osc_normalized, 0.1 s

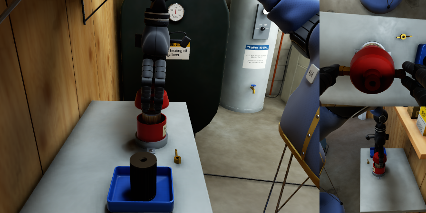R 581 10 149, 5 0 -100, -10 100 0, 116, tips 0 -72 177, 15 66 179, -15 68 178. Camera 511 631 389, 7 -91 -41, -100 -9 2

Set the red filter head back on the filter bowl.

[0.001, 0.000, -0.006, 0.000, 0.000, 0.000, -0.33, 0.000, 0.000, 0.000, 0.000, 0.000, 0.000, 0.000, 0.000, 0.000]
